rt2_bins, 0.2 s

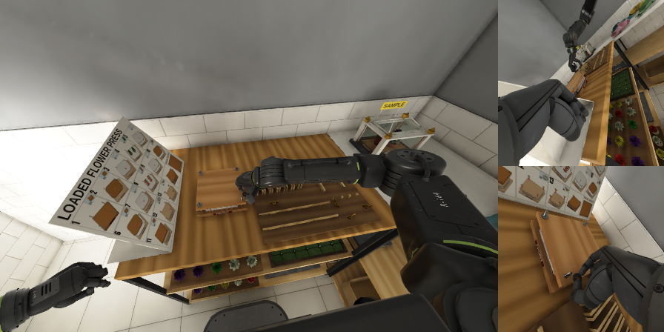R 475 -59 897, -1 -1 -100, 82 57 -1, 5, tips 15 26 91, 15 50 92, 6 37 56, -8 35 50, -18 34 45. L 266 319 907, 20 -34 -92, -46 80 -39, 0, tips 17 -37 68, 15 -40 104, 5 -37 63, -9 -34 56, -19 -33 51. Base. Head -10 46. Camera 132 -12 1397, 69 -12 -72, -17 -99 0

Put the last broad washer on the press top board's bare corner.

0 128 134 126 128 128 133 255 128 128 128 128 128 128 128 128 128 128 128 128 128 128 128 128 128 128 128 128 128 253 128 128 128 128 128 128 128 128 128 128 128 128 128 128 128 128 128 128 128 128
